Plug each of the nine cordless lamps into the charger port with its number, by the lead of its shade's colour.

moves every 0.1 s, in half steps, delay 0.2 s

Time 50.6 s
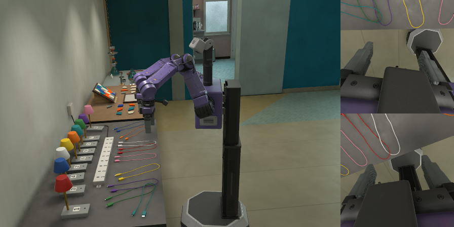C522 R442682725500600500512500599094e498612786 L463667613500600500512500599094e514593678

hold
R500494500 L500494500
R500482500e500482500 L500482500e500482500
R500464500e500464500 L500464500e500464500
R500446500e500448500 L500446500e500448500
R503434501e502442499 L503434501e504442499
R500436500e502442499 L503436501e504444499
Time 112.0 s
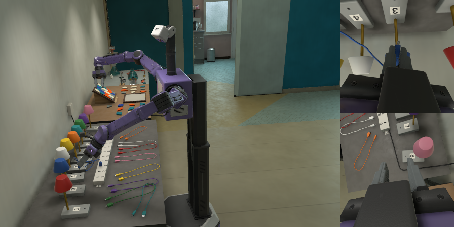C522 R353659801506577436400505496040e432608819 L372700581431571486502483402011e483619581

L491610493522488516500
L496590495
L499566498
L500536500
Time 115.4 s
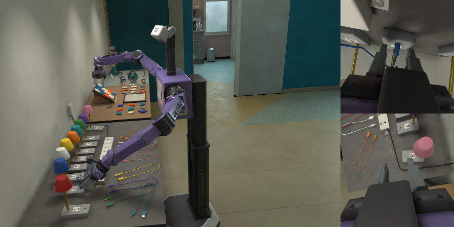C522 R353659801506577436400505496040e432608819 L374727581424564490513500401041e483645579

L569392546502498493500
L533396565504496486500
L497404582505496483500
L471420601505492479500
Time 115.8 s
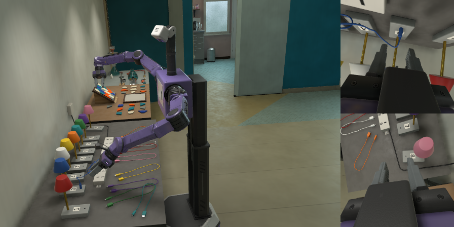C522 R354659801506577436400505496040e432608819 L387709587426567489515500401041e502639577

L463432614507490478500e418474503
L476448625508488480500e408472511
L493458632507486483500e412474514
L509468637503486484500e413476517
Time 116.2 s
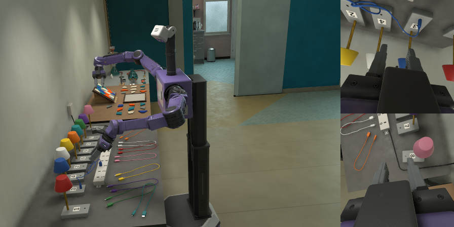C522 R353659801506577436400505496040e432608819 L382697604435575489520502402041e492635577

L520474637502488487500e411474524
L526484637498488488500
L528492636496490489500
L533498637494490489500
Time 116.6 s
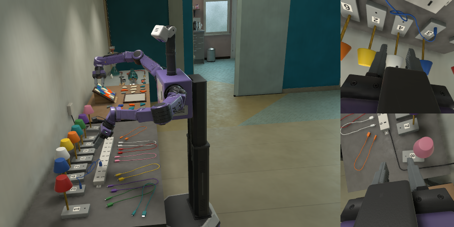C522 R353659801506577436400505496040e432608819 L384693624442580486526502404041e481632579

L535502636493490492500
L540510634492488494500e385472582
L541516632492488496500
L545526630492490501500
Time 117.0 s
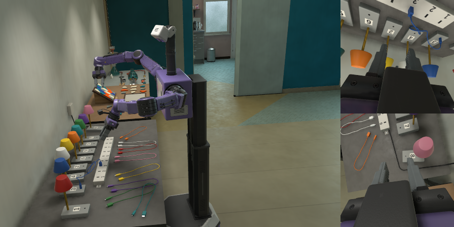C522 R353659801506577436400505496040e432608819 L389692649447582478533496406041e459624591

L546534626493490505500
L549548618494496513500e410498624
L551560609495500521500e421518620
L549578587496510531500e437542604
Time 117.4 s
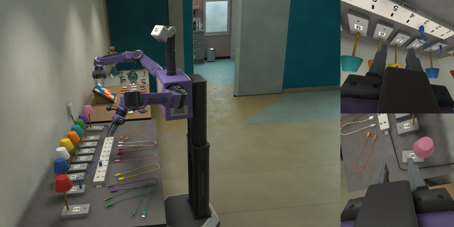C522 R353659801506577436400505496040e432608819 L396696668448581472538493408041e445622604

L542592561500514536500e450558589
L531606536501516534500e465576569
L522610520503514527500e475578555
Re500500500 L511594509e485568537
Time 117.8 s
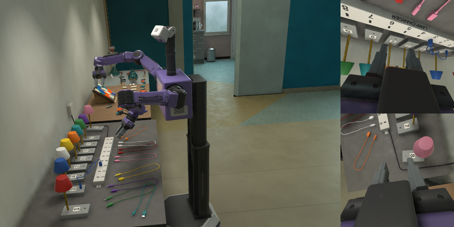C522 R353659801506577436400505496040e432608819 L404712682432568474534497406041e432630626

L505570502501506508500e493550523
L503538501
hold
hold
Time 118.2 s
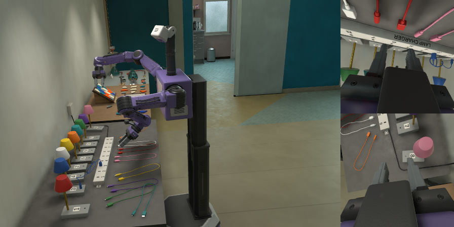C522 R353659801506577436400505496040e432608819 L405724683426563477530500405041e430638631

hold
hold
L495520498501500497491
L490540497501502497500
L490554495
